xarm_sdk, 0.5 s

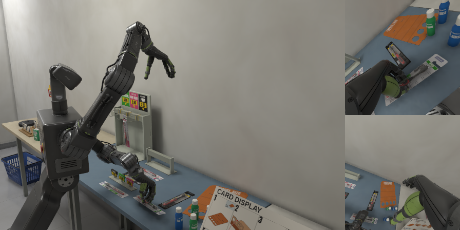R 440 -120 651, 0 0 -100, 100 0 0, 96, tips 15 -12 123, 21 106 124, 4 106 125, -13 107 122, -28 104 102. L 366 -116 51, -15 -11 -98, -98 -8 16, 17, tips 15 -30 125, 21 -62 126, 4 -62 125, -12 -59 121, -27 -58 109. Base. Camera -167 -1473 863, 43 86 -26, 89 -45 -1
right.set_servo_cartesian([440.2, -120.5, 651.0, -179.8, -0.1, 89.9])
right.set_gripper_position(850)
right.move_thumb(14.9, -12.0, 123.1)
right.move_index(21.1, 105.6, 124.2)
right.move_middle(3.9, 106.3, 125.3)
right.move_ring(-12.6, 106.7, 121.6)
right.move_little(-28.2, 104.3, 102.2)
left.set_servo_cartesian([366.4, -116.1, 50.7, 170.6, -5.8, -84.5])
left.set_gripper_position(147)
left.move_thumb(14.6, -30.5, 125.2)
left.move_index(21.2, -62.2, 126.3)
left.move_middle(3.8, -61.9, 125.4)
left.move_ring(-12.4, -59.3, 121.5)
left.move_little(-27.3, -57.5, 109.4)
base.move(0.0, 0.0, 0.0)

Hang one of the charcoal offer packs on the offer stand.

right.set_servo_cartesian([440.2, -120.3, 651.0, -179.8, -0.1, 89.9])
left.set_servo_cartesian([378.2, -78.2, 84.4, 147.4, -23.5, -72.8])
left.set_gripper_position(13)
left.move_thumb(13.9, -37.1, 123.1)
left.move_index(20.9, -57.7, 125.1)
left.move_middle(3.9, -61.2, 125.1)
left.move_ring(-12.3, -57.9, 120.9)
base.move(0.0, -0.2, 0.0)
